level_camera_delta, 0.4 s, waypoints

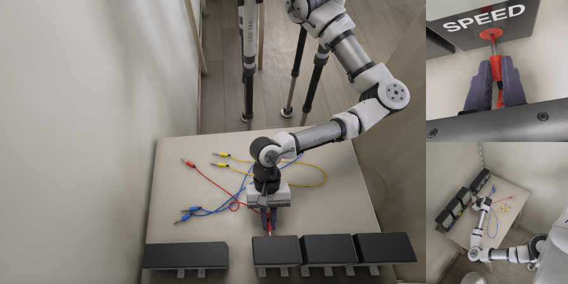R 57 732 132, 1 77 -64, -100 1 -1, 12. Base. Camera 782, -12 87 48, 99 14 0

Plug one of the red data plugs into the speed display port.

R500498478499500501488 B499500500
